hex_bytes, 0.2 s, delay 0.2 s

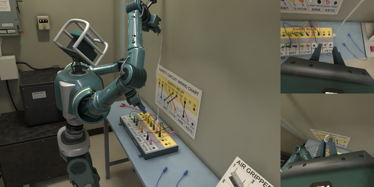R 87 179 1145, 52 53 67, 80 -1 -60, 12. L 41 630 1156, 57 82 9, 15 0 -99, 36. Base. Camera 1774, 1 42 91, 100 -3 0

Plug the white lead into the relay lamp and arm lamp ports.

800800800800800800FFF8438A1909800800800AC3800800800
